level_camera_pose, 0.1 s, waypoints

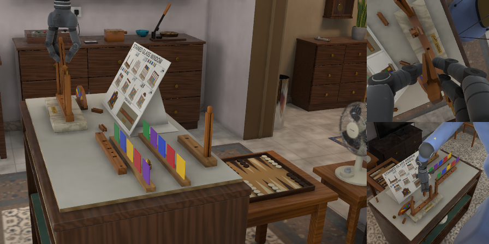R -441 356 1685, -2 100 -1, -99 -2 14, 7, tips 0 -17 176, 15 17 178, -15 9 177. Base. Camera 610, 1 34 94, 100 -4 0
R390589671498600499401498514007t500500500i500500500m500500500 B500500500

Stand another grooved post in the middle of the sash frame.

R389600672494600497401494509000t500503499i500495498 B500501500
